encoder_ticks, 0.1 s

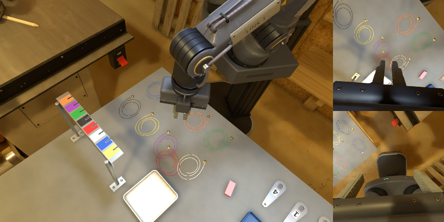R joints -54 27 -11 73 -10 95 44, 377 25 373, 0 0 -100, 0 -100 0, 110. L joints 24 15 -3 93 -19 64 51, 404 440 178, 0 0 -100, -94 34 0, 15. Torso joints 513. Camera 526 744 700, -14 -52 -84, -98 18 5
1438,2352,1924,2875,1939,3128,2545,110,2317,2216,2010,3109,1834,2779,2625,15,513

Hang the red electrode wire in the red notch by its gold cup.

1438,2352,1924,2875,1939,3129,2545,110,2306,2280,1974,3112,1839,2706,2805,15,513
